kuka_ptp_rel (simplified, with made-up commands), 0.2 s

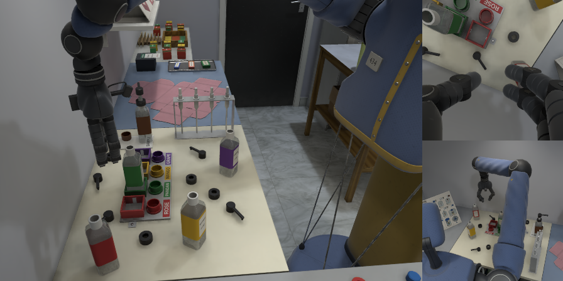R joints 117 7 -125 71 -67 35 52, 927 17 265, 1 3 -100, -21 98 3, 31, tips 0 -28 177, 15 26 178, -15 26 178. Torso joints 690. Base. Camera 848 684 710, -22 -80 -55, -96 26 0

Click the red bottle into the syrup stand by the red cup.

PTP_REL {A1 -2.58, A2 -6.40, A3 0.21, A4 -9.83, A5 -3.19, A6 2.77, A7 -17.27}
GRIP(31.2)
